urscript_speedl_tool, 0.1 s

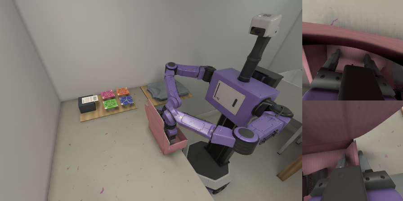R 43 710 661, -57 81 -14, -39 -13 91, 37. L 127 727 550, 0 100 0, -39 0 92, 75. Base. Camera 1562, 2 61 79, 100 -3 0

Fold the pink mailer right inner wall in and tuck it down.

speedl(in_tool([0.000, 0.005, 0.000, 0.01, 0.03, -0.03]), a=5) # right
rq_move(181) # right
speedl(in_tool([0.000, 0.000, 0.000, 0.00, 0.00, 0.00]), a=5) # left
rq_move(50) # left
set_base([0.000, 0.000, 0.00])
